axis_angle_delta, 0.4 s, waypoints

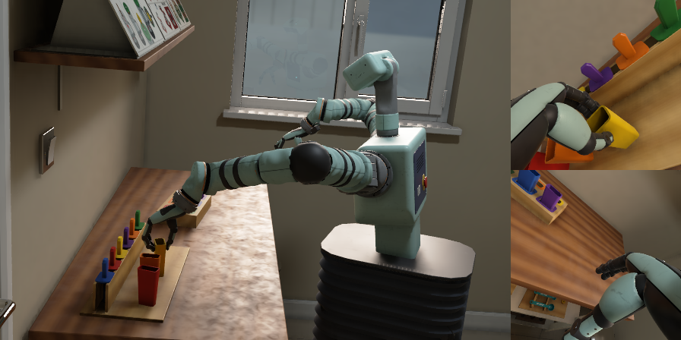R 407 -229 165, 0 0 -100, 100 0 0, 81, tips 13 -10 103, 18 89 104, 3 90 105. L 482 515 83, 0 -1 -100, -83 -56 0, 20, tips 13 -24 104, 20 -57 105, 5 -56 105. Base. Camera -236 1847 691, 33 -91 -26, -93 -36 8

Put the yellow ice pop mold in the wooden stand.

right position: 0.0 0.0 0.0; rotation: 1.00 -0.09 0.00 0.1; thumb: 0.0 0.0 0.0
left position: 0.6 -1.8 3.2; gripper: 0.6; thumb: 0.1 -1.4 -0.4; index: -0.1 0.8 -0.2; middle: 0.0 0.8 -0.3
base: 0.0 0.0 0.0
